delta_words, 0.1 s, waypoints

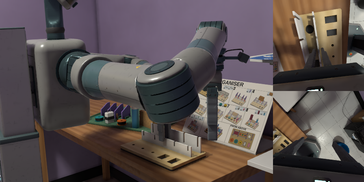R 200 298 909, 0 100 0, -19 0 -98, 128. L 99 484 1370, 0 100 -1, -77 0 -64, 24. Base. Camera 1269, -1 20 98, 100 4 0

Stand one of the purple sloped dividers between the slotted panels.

R left 1 away 1 L left 6 up 33 away 11 tipaway 0 B500500500
